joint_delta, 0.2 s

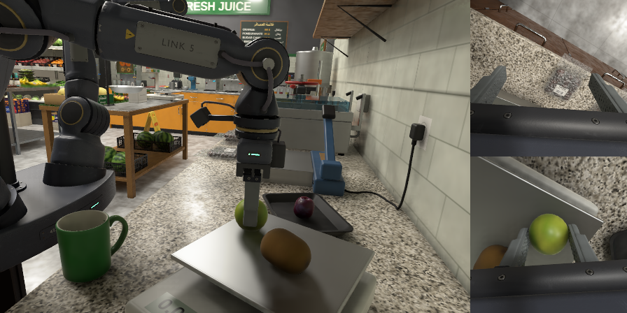R joints -7 52 10 53 -28 81 13, 618 -142 132, 0 0 -100, -11 99 0, 50. L joints 2 -14 -27 82 -24 99 -12, 234 492 332, 0 0 -100, -41 91 0, 110. Torso joints 528. Camera 674 -585 341, -18 95 -26, 98 20 4

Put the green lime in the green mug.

R495491501492502516498498
